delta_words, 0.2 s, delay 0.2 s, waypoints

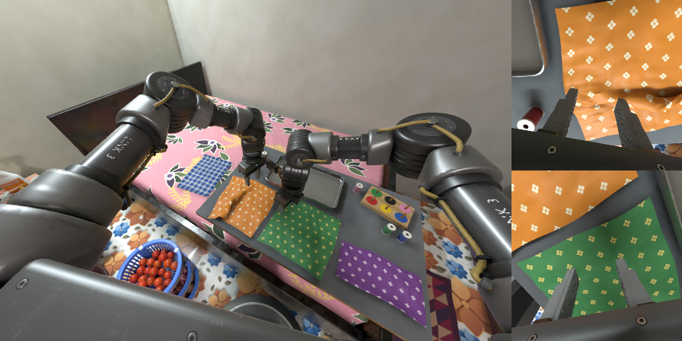R 117 572 346, -1 100 0, 72 0 70, 47. L -13 573 482, 0 100 0, -72 0 -69, 47. Base. Head 12 47. Camera 1397, 0 73 68, 100 0 0

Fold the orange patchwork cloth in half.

R right 1 up 1 near 1 tipaway 0 L right 1 tipaway 0 B500500599
